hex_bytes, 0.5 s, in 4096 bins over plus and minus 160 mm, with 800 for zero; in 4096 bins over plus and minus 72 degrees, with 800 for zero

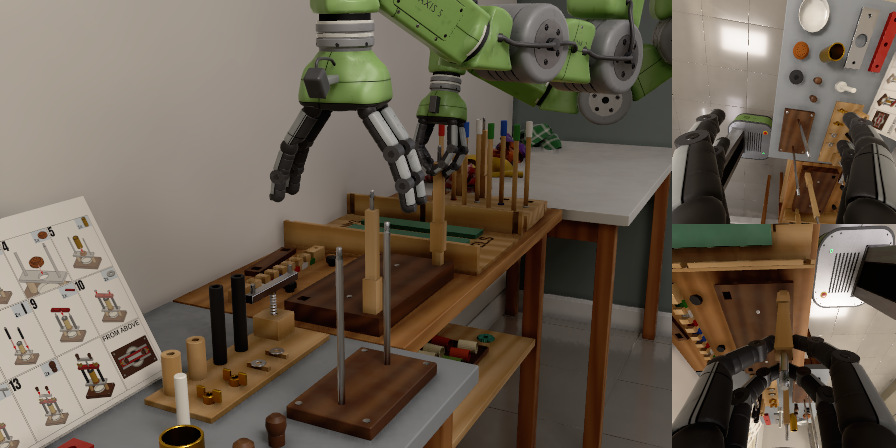R 188 310 1526, -13 97 -23, 87 0 -49, 11, tips 18 -13 145, 18 14 145, -18 4 146, -18 -5 145. L 9 193 839, 0 100 0, -92 0 39, 126, tips 18 74 147, 18 -74 147, -18 -74 147, -18 74 147. Base. Camera 1301, 0 26 96, 100 2 0

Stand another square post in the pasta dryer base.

8507F793C800800800FFF800800800800800800800800800800800800800800800800800800000800800800800800800800800800800800800800800800
